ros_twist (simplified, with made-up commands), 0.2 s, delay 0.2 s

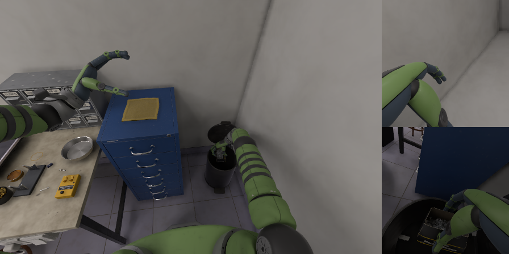R 710 -338 388, -9 -12 -99, 30 94 -15, 71, tips 15 3 147, 23 89 144, 6 89 145. L 520 129 1204, 1 -100 4, -91 -3 -42, 118, tips 15 27 141, 23 -110 144, 6 -110 144. Camera 53 -11 1445, 68 -9 -73, -13 -99 0

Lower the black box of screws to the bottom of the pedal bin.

right_twist: {linear: {x: -0.004, y: 0.001, z: -0.099}, angular: {x: 0.00, y: 0.00, z: 0.00}}
right_gripper: {position: 0.056}
right_thumb: {thumb_x: 0.000, thumb_y: 0.000, thumb_z: 0.000}
right_index: {index_x: 0.000, index_y: 0.000, index_z: 0.000}
right_middle: {middle_x: 0.000, middle_y: 0.000, middle_z: 0.000}
left_twist: {linear: {x: 0.000, y: -0.002, z: -0.104}, angular: {x: 0.00, y: 0.00, z: 0.00}}
left_gripper: {position: 0.118}
left_thumb: {thumb_x: 0.000, thumb_y: 0.000, thumb_z: 0.000}
left_index: {index_x: 0.000, index_y: 0.000, index_z: 0.000}
left_middle: {middle_x: 0.000, middle_y: 0.000, middle_z: 0.000}
